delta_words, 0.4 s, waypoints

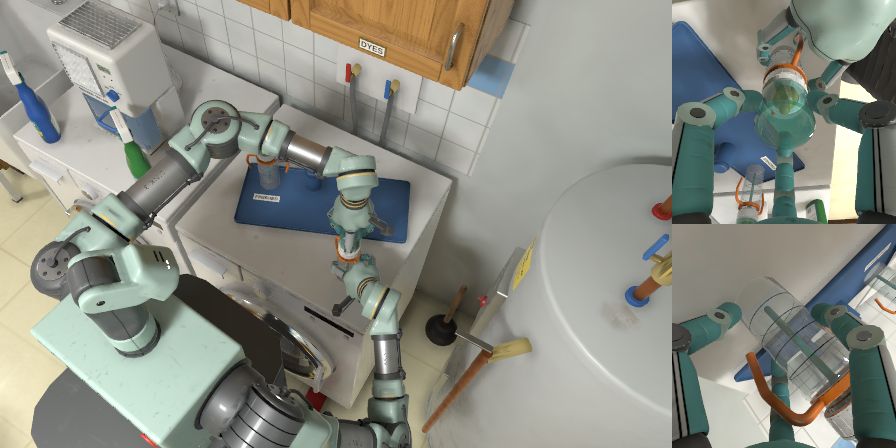R 65 1189 618, -24 67 70, -22 -74 63, 66, tips 0 -50 147, 34 16 152, -33 12 152. L 60 1059 633, 0 100 -1, -14 -1 -99, 44, tips 0 30 146, 25 -15 146, -27 -15 146. Base. Camera 1252, 2 85 53, 100 -2 0

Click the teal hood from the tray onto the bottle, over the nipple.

R down 1 tipnear 1 close 14t500500500i477493495m521497495 L down 21 away 1 cw 1 close 14t500474488i470518482m532520481 B500500500
